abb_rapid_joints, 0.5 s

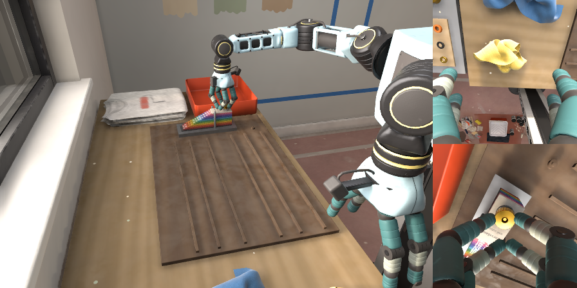R joints 40 84 -44 84 86 -86 -121, 419 -546 912, 0 0 -100, -49 87 0, 20, tips 18 -18 131, 19 18 131, -19 9 128, -19 -6 127. L joints 98 64 -78 113 -79 106 -38, 418 259 1072, 0 0 -100, 0 -100 0, 112, tips 19 66 131, 19 -66 131, -19 -66 131, -19 66 131. Torso joints 690. Base. Camera 704 509 1434, -20 -82 -54, -97 25 -1
T_ROB_R: MoveAbsJ [40.2,84.4,-43.8,84.1,86.2,-86.1,-121.1], vmax, fine, tool0;
T_ROB_R: g_MoveTo 20.1;
T_ROB_R: Set_thumb [18.2,-18.0,130.6];
T_ROB_R: Set_index [18.6,18.3,131.0];
T_ROB_R: Set_middle [-18.6,8.5,127.5];
T_ROB_R: Set_ring [-18.6,-6.5,127.2];
T_ROB_L: MoveAbsJ [98.3,63.9,-78.5,113.5,-78.8,105.8,-38.4], vmax, fine, tool0;
T_ROB_L: g_MoveTo 111.7;
T_ROB_L: Set_thumb [18.6,66.1,131.0];
T_ROB_L: Set_index [18.6,-66.1,131.0];
T_ROB_L: Set_middle [-18.6,-66.1,131.0];
T_ROB_L: Set_ring [-18.6,66.1,131.0];
Set_torso [689.8];
Set_base [0.0,0.0,0.0];

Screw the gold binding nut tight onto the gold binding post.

T_ROB_R: MoveAbsJ [38.8,84.3,-42.0,79.9,86.5,-86.0,-54.4], vmax, fine, tool0;
T_ROB_R: g_MoveTo 5.4;
T_ROB_R: Set_thumb [18.3,-9.6,127.7];
T_ROB_R: Set_index [18.6,4.2,126.1];
T_ROB_R: Set_middle [-18.6,6.0,126.6];
T_ROB_R: Set_ring [-18.6,-4.1,125.9];
Set_base [0.1,0.1,0.0];
